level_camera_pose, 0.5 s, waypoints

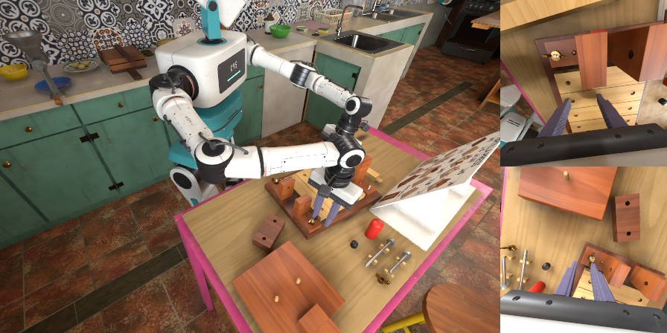R 225 601 425, -1 100 0, -68 -1 73, 32. L 272 607 631, -27 95 -15, 50 0 -86, 64. Base. Camera 678, 1 68 73, 100 -1 0
R556650356499600500432499573032 L568652408473595485550500414064 B500500500

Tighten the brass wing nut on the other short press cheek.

R559651353500600500432500573032 L568654408473595485551500414064
